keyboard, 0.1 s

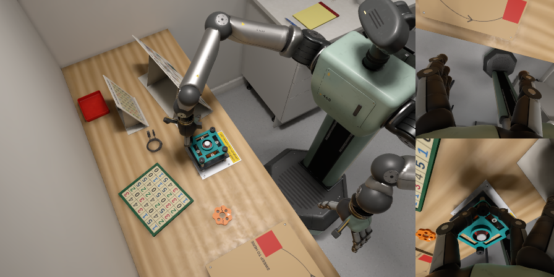R -114 1101 663, 1 100 5, 15 -5 99, 21, tips 0 -23 145, 23 103 128, 0 16 147, -23 103 129. L 368 945 256, 0 100 0, -61 0 80, 126, tips 0 76 145, 23 -74 147, 0 -74 147, -23 -74 147. Base. Camera 1222, -3 86 51, 100 4 0

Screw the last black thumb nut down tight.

R> e13 x16 thumb 0 2 0 middle 0 -2 -1
